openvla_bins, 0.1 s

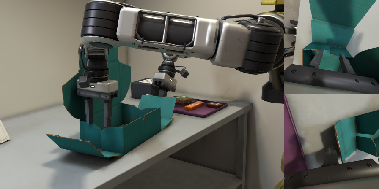R 68 47 1400, -19 97 -15, -46 -22 -86, 0. L -125 76 1078, 0 97 24, -86 -12 49, 52. Base. Camera 406, -3 -97 -23

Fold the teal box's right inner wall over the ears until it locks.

124 125 121 126 127 129 0 128 128 128 128 128 128 121 128 128 128
